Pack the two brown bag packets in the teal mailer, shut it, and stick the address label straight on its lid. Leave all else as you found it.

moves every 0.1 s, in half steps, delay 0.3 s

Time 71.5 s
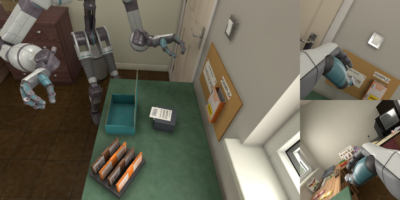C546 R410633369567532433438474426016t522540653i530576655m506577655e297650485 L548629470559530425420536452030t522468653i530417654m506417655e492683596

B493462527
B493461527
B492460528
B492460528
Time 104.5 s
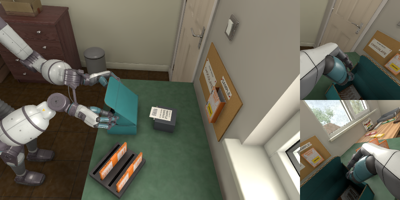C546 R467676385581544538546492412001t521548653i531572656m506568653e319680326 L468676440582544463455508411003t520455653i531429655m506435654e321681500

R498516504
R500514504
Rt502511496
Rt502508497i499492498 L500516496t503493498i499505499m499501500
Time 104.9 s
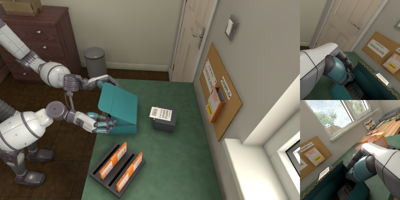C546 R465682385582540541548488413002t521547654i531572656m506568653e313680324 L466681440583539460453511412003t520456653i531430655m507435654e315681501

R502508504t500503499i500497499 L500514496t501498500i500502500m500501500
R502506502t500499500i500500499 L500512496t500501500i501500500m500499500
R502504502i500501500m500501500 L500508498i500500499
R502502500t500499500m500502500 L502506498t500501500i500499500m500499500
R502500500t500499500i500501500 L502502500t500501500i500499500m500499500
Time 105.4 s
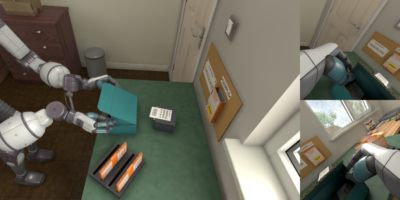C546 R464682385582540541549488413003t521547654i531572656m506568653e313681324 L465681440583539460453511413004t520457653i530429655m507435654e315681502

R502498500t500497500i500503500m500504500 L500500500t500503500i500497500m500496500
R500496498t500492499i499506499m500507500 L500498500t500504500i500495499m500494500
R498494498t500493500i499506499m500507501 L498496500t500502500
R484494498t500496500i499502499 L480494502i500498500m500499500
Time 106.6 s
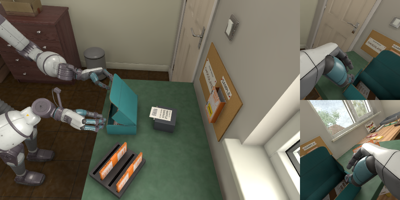C546 R451675385579545542553484417018t521539653i530577655m506577654e306679317 L454676450574546451440514421016t521461653i530423654m506424654e308674521

R484452512474482508500 L600492511514538510500e613416557
R490450516474484508500 L604490509514538510500e608432531
R492452520476484508500 L604492509514538510500e604440513
R498450520476484508500 L602488507514536510500e604438505
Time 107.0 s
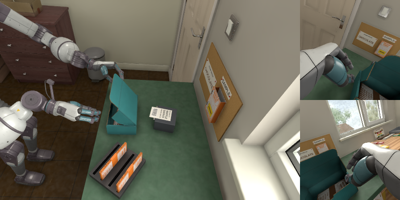C546 R446666387571557541563473428018t521539653i530577655m506577654e310673306 L467674456556556439421516441017t521461653i530423654m506423654e323656544

R502452520476484508500 L600486505514534508500e608432499
R502456520478484508500 L592494499514534510500e606432491
R502456520478484508500 L586496495512532508500e602434481
R502454520478484508500 L578498483512532508500e600438469
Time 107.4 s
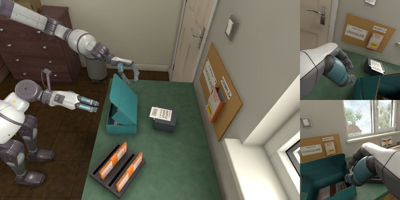C546 R444656391564568537572465441018t521539653i530577655m506577654e321668300 L487673457535565433407514465017t521461653i530423654m506423654e345643548

R502454522476484508500 L566508467514534508500e598448455
R506454524476484508500 L549514444516536508500
R510456528476482508500 L533522424516536510500
R514462530476482508500 L519530410514536510500
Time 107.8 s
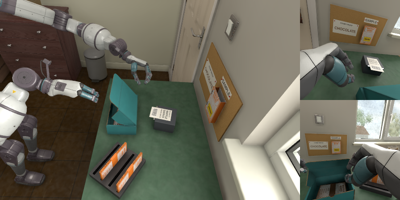C546 R444648395556577532580460455018t521539653i530577655m506577654e334663298 L502673455515573433401510489017t521461653i530423654m506423654e365630544

R520468532476484508500 L511534408514534508500
R526474536476484508500 L503536416512528506500
R530478540474484508500 L493538432508516504500
R534484542474484508500e576462529 L486538450504506502500e512508472
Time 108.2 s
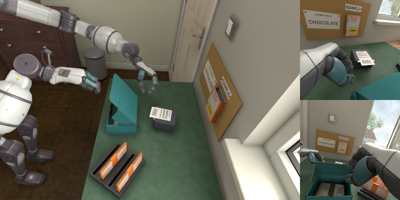C546 R447639400548584524587458472018t521539653i530577655m506577654e349657300 L508679440493579439401503516017t521461653i530423654m506423654e382626529

R536486544476482508500 L484530468
R534488540478484506500 L490518482
R526492530484488504500
R516496520490494504500
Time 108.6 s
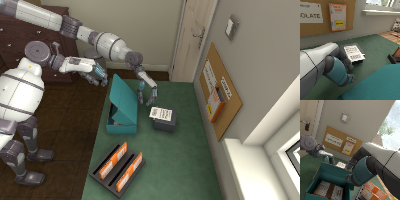C546 R453636408541590513591460490018t521539653i530577655m506577654e365650307 L506687427485582445403499526017t521461653i530423654m506423654e389627517

R508498508496498502500 L500498500
hold
hold
hold
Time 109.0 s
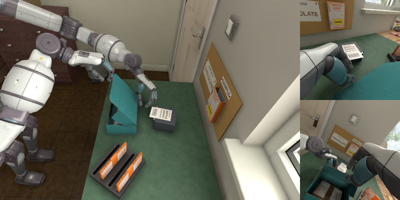C546 R458635413537593505593463501018t521539653i530577655m506577654e375645312 L505688425485582445403500526017t521461653i530423654m506423654e389628516

R502502500t500504500i500496500m500497501 L498500496t501498500i500503500m500503500
R506506500500498500500t500506500i500495500m500496501 L496500492t501496500i500504500m500504500
R508510498i500494500m500495500 L494500488i500505500m500505500
R508512498t500505500i500494500m500494500 L494500484t500497500i500505500m500505500
R510512498t500505500i500494500m500494500 L492500482t500497500i500505500m500505500
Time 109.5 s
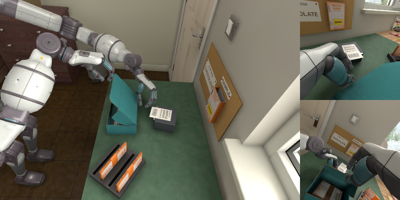C546 R458635413537593506593463501016t521540653i530576655m506577655e375645312 L505688425485582445403500526016t521460653i530424654m506424654e389628516

R510512500t500505500i500494500m500494500 L494502484500498500500i500505500m500505500
R510512500i500497499m500498499 L496502484t500497501i500505500m500505500
R508512500t500505498i500496498m500497498 L496502484t500497501i500504500
R510512500t501511496i499492497m500495498 L496502482t500496500
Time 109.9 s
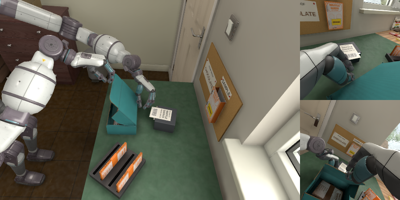C546 R459637413537593506593463502002t522547654i530569655m506569655e374645312 L503688422485582445403500526005t521456653i530430655m506430654e389629516

R508514500500498500500t501516494i499488496m500494498 L498504484t500498500
R506516500t501509498i500492498m500498500e496500492 L498504482t500495498i500504498m500502499
R504520500t501502500i500497499m500502501e494500492 L496504484t501489496i500508497m500504498
R498524500t501501499i500498499 L492502486t502484494i500511496m500505498
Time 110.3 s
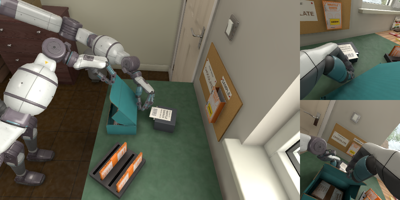C546 R461639413537593506593463502000t521551653i530565654m506564653e374646312 L503688419486582445403500525000t522452654i530435655m506435654e389629515

R488532500500500498500t500501499m500501501 L492502490t501491498i500506498m500502500
R472546498t500503499 L492506492t500499500i499502499m500499501
R460556498500500496500 L492506492t501501500i499502499
R458562498500500496500t501507498i500496499m500504503e452530480 Lt501496498i500506498m500501499
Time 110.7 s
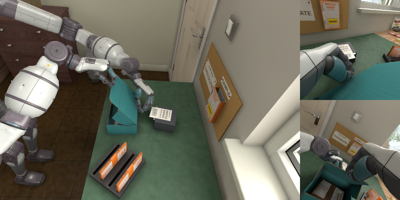C546 R462643413537593506593463503000t521551653i530565655m506562652e373646311 L502689416486582445403500525000t521449652i530436654m506438653e390629513

R460564498500500494500t501508497i500495498e452528480 Lt502490496i500511496m500504498
R470560498502500488500t501510497e450526480 Lt503489496i500512496m500505498
R478554498502500482500t501507498i499496499 Lt503490496i499511496
R484546500502500478500 Lt502491496i499510496
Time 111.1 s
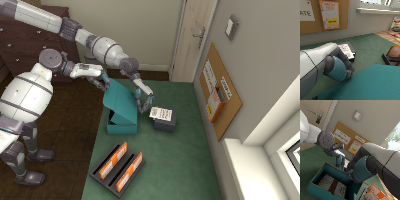C546 R454651413540592506592460503000t521549653i530564654m506558650e365651308 L501689415486582445403500525000t520446651i530434655m506436654e389630514

R488544500502500474500 Lt502492496m501504498
R496544500502498472500
R502544498502498470500e452520486 Lt502493496i499509496m500504498
R510544498502498468500e458518492 Lm500504498
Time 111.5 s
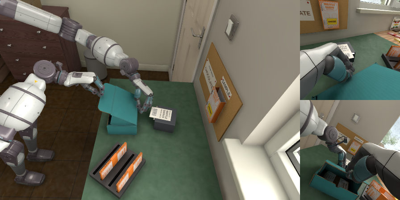C546 R448660412549587506587450502000t521549653i530563655m506557650e355657305 L501689415486582445403500525000t520444651i532435655m505437654e389630514

R516546500500500470500e462518498 Lt501496497i499509496m500504498
R522542500500498474500e474514504 Li499509497
R530536500502498480500e484510506 Li498508497
R532530500502498486500e496508508 Lt501499499i498507497m500504498
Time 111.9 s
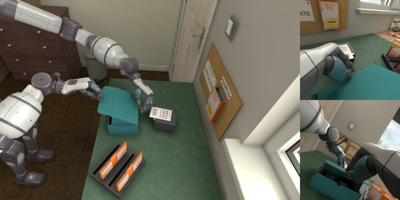C546 R447667412566575507575434502000t521548653i529563654m507556649e345661303 L501688415486582444403500525000t520440648i533435655m505436654e390630514

R532522500502500492500e504504510
R532520500500500494500t501508498e508502510 Li499507498
R532516500500500494500t501509497i500496498e510500510 Lt500499499i499506498
R528514500t501510497i500495498 Li499506498
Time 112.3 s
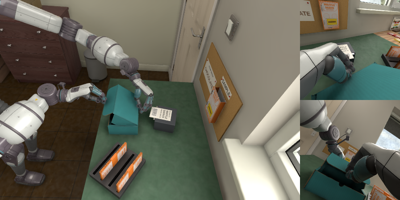C546 R451673413576565507565424502000t521549653i529563655m506559651e341664304 L501688415486582444403500525000t520441647i533435654m505436654e390630514

R522512500500500496500t502510497m500499500 Lt500499498
Rt502511497i500494498 Li499505498
R506504500t502512496i500493497m500499499 Lt499500498m500502499
Rt501504499i500497499m500501500
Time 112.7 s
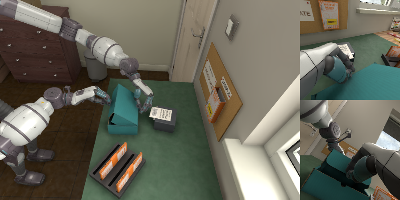C546 R457676413578563507563422502000t521550653i530563654m506562653e343664306 L501688415486582445403500525000t520441647i533436655m504437654e389630514

Rt501502500i500499500m500502501 Lt499499499i500504499
Rt500502499
Rt500502499i500499500
Ri500500499 Li499503499
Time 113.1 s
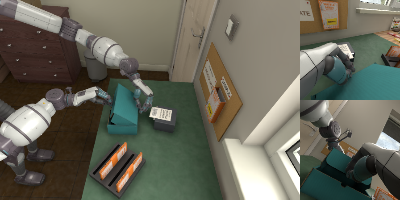C546 R458677413579562507562421502000t521551653i530564654m506562653e343664306 L501688414485582445403500525000t520442646i533437654m504437653e389630514

Rt501503499i500499499 Lt499500500
Rt501504499
L494500498
L490486494500502500500m501502499
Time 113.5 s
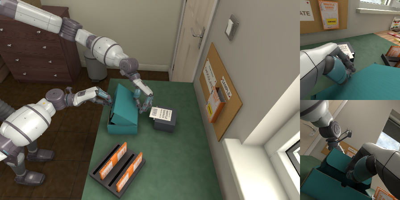C546 R458677413579561507562421502000t520550653i530564654m506564654e343664306 L501688414485582445403500525000t520442646i534437654m504437653e389630514

R504500502 L482470490
R506500502i500499500 L470456490502502498500t499499499e496480530
R504500502500502500500 L458454494504502498500t499505502i499498501m500500501e492476542
R504502502 L450456498506502498500i499500501
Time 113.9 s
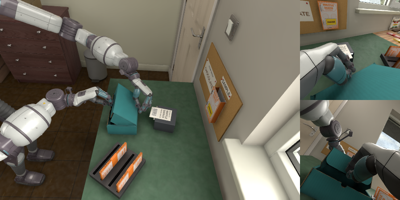C546 R458677413579562507562421502000t521550653i530564654m506564654e343664307 L500687414485582445403500526000t519443646i534438654m504437653e389629514

R504502502 L444462501508500500500t501498501i498505498m501507497
L444462503508500500500t502494500i498507497
R504500500t500503499 L444466501506500500500t502498502i498503499m502505498
R504502500 L448472501506500500500t502502503i498500500m502503499
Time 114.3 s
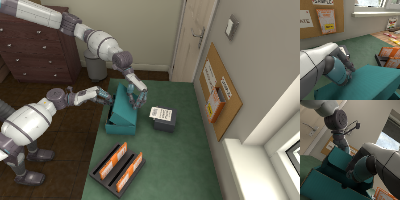C546 R459677413579561506561421501000t521550653i530564655m506564654e343665307 L491678413486584448404501526000t518446648i533437655m504434655e388625522

R504504500 L458484500504502498500i498502499
R502510500 L470506500500502496500
R500516500 L478522500498500494500t503502502
R498516500t501503499m500502501 L482528500496500492500
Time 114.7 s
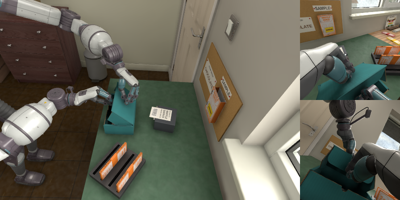C546 R459677413579561506561421501000t520550653i530564655m506563654e344665308 L481670413488587452403501526000t519444650i532436655m506434656e384623530

R498512500 L482532500496500490500e476518512
R498510500 L480536500496500488500i499505499m500505498
R490502494502500504500 L482540500496500488500t503501501i498505498
R476490486502498512500 L482548500496500488500
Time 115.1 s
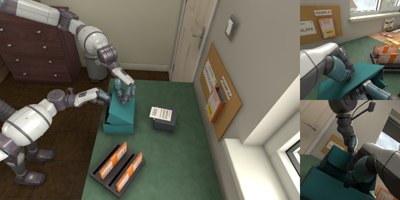C546 R458680413579561506562421501000t520550653i530565655m506560653e342665308 L477672413494587451404508526000t519444650i531436655m506434656e380625533

R474474472504494516500e496474450 L482552500496500486500
R484464460506492520500e503460436 L482556500496500486500
R496462454508490520500m499505502e507452430 L486556500494500486500
R502462452510490520500e507446430 L490546500494500486500i500502499m500504498
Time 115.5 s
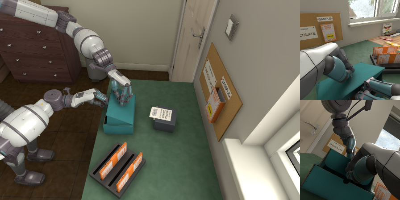C546 R454680412576565508565424501000t521549653i530564655m506558652e340665307 L475674413505585448406521526000t518445651i530437655m506434655e375629535

R500468456510490518500 L494532502494500486500i500501499
R500470462508492516500 L494528502496500488500t504496500i500502499
R498484476506494512500 L496530500498500492500t504495499i500503498m501503499
Lt505494499i500504498
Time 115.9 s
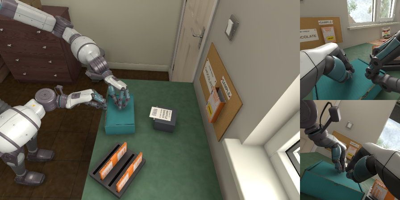C546 R452673403566574517575433501000t520550653i530564655m506563654e341657293 L473682413514582445409532525000t518448652i530438654m506436654e367638536

Li499503498m500504499
Lt504500500i499500499m500502500
Lt503502500i500498500
R502500498 L502526500i501499500m500502500
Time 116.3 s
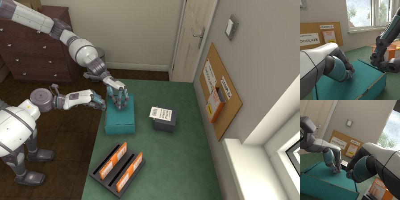C546 R451670399560577522579438501000t520550653i530564655m505563654e341650286 L472683414519580444411539525000t518447652i530438654m506435654e362642535

R506500496t501502499 L502522500i501495501
R518500490504496504500t501497499i500504500m500505500 L506502500502498502500t503505501i501493501m499498501
R532498480506490510500t500487501i500515502m500515501 L514480498504496498500t502513501i502485501m500490501
R546492468510484514500t500480501i501520501m501514500 L530460498508490490500t502517501i502480501m500487500e504514482
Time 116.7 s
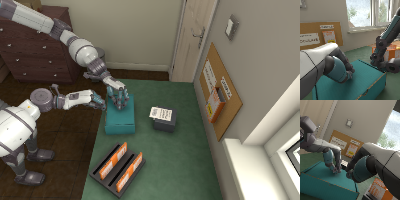C546 R451670399560577522579438501000t520550653i530564655m505563654e341650286 L472683414519580444411539525000t518448652i530438654m506435654e362642535

R554488461514482516500i500516499m500515500 L542450496510486482500t501513500i500484499m500487500
R558492457516482518500m500510500e532426454 L548472496514484478500i499492499
R558490459516480520500i499503499 L554494495516482476500t500502500
R560492459516480520500t501500500 L556508495518480476500i499500500
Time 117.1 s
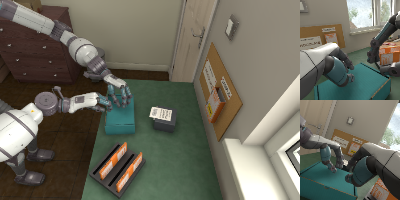C546 R458669395553579530583444504024t521535653i531581656m506577654e344644281 L476677414526582448412542522019t520462653i532422656m506424654e363644534

R558492459516480520500i499500500 L554510495516480474500t500500501
R554492461514482518500 L550510498516482476500t501499501i499501500
R550490464512484516500 L546510498514484478500e489544430
R542494472512486514500 L540510498512486480500e489536436
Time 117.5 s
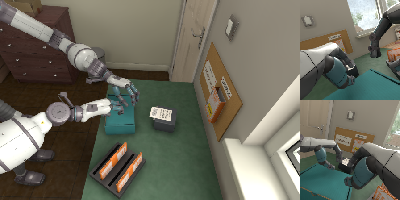C546 R469668388537581545588454510035t521530653i530586654m506585654e351629273 L488675413544581461417554517028t520466653i531418655m506418654e362653522

R534496476510490510500 L530514498510488484500
R526498482506490508500 L524512498508490488500
R522498486506492508500 L520514498508492490500
R526494484506492508500 L522510498508492490500
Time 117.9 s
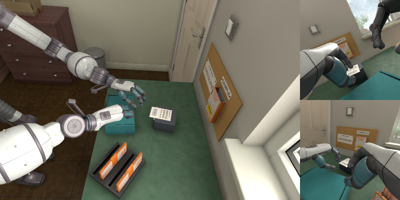C546 R478666382523580556591462516035t521530653i529586654m506586655e360612269 L497676413559576473425564514026t521465653i530419655m506418655e360661509

R522500486506492508500 L522512498508492490500
R524496486504494506500 L520512498506492490500
R520500486504494508500 L518514498506494492500
R516498488 L512510500504496494500
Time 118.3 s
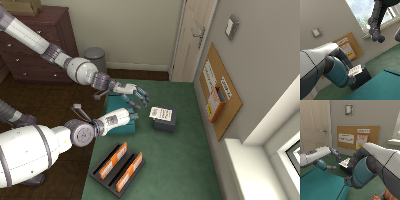C546 R483665379516578561592466520035t521530653i529586654m506586655e368597269 L502678413566573481429569514026t521465653i530419655m506418655e358666500

L506502500502498496500
R498506498 L500504500
hold
hold
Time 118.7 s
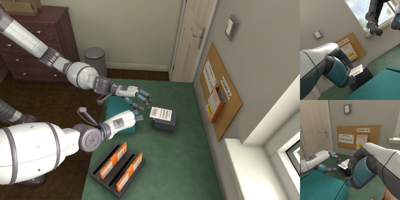C546 R487664376511577563592469522035t521530653i529586654m506586655e378579273 L506680413570570486432572514026t521465653i530419655m506418655e357669492

hold
hold
R498502502 L500502500
R498504502
hold
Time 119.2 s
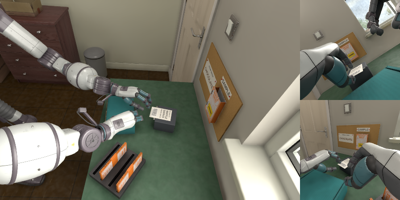C546 R486664376511577563592469522035t521530653i529586654m506586655e378578273 L506680413571569486432572514026t521465653i530419655m506418655e356669491

hold
hold
R500500500 L510512498
L522522496
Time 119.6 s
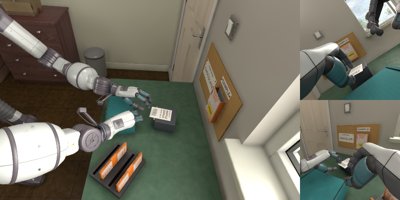C546 R486665376511577563592469522035t521530653i529586654m506586655e378579273 L506680413571569486432572514026t521465653i530419655m506418655e356669491

L534532492500498500500
L538532492e518496462
L536526490
L534514496
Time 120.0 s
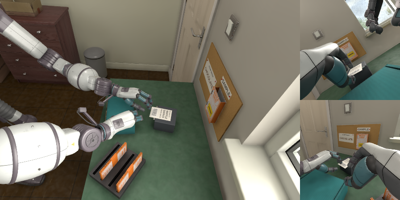C546 R486665376511577563592469522035t521530653i529586654m506586655e378579273 L508682412571569486432572514026t521465653i530419655m506418655e357670489

L524510494
L516504498
L508500498
L504500500
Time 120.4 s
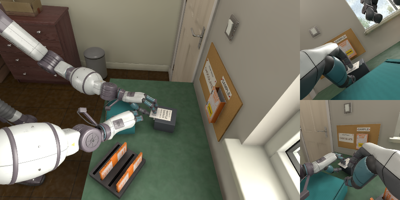C546 R486665376511577563592469522035t521530653i529586654m506586655e378579273 L516687411571569487432572513026t521465653i530419655m506418655e361668481

hold
hold
Lm500501500
Lt500498500i500503500m500502500
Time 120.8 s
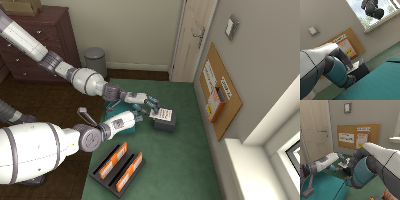C546 R486665376511577563592469522035t521530653i529586654m506586655e378579273 L518688410571569487432572513026t521465653i530419655m506418654e363668479

Lt500494500i500506500
Li500507500m500500499
L500502500t500495500i500501500m500500499
Lt500495500i500500499m500499500
Lt500495500
Lt500495499
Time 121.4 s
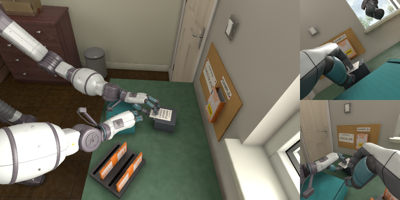C546 R486665376511577563592469522035t521530653i529586654m506586655e378579273 L518687410571569487432572513019t521460654i530422656m506419654e363668479

Lt500495499
Lt500496500
hold
Lt500497500
